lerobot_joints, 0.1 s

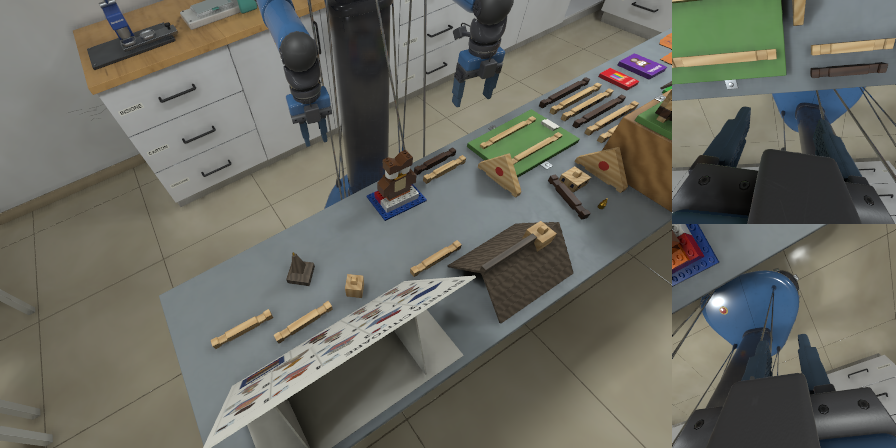R joints -2 -46 139 0 -94 2, 166 -213 152, 0 0 -100, 0 -100 0, 34. L joints -2 -46 140 0 -94 2, 165 213 152, 0 0 -100, 0 -100 0, 76. Torso joints 747. Base. Camera 892 -285 750, -60 7 -80, 26 96 -11
{"right_j1.pos": -2.0, "right_j2.pos": -45.8, "right_j3.pos": 139.5, "right_j4.pos": 0.0, "right_j5.pos": -93.7, "right_j6.pos": 2.0, "right_grip.pos": 36, "left_j1.pos": -1.7, "left_j2.pos": -45.6, "left_j3.pos": 139.5, "left_j4.pos": 0.1, "left_j5.pos": -94.2, "left_j6.pos": 2.0, "left_grip.pos": 81, "t1.pos": 747.0, "forward.pos": 0.0, "left.pos": 0.0, "turn_left.pos": 0.0}

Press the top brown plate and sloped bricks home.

{"done": true}
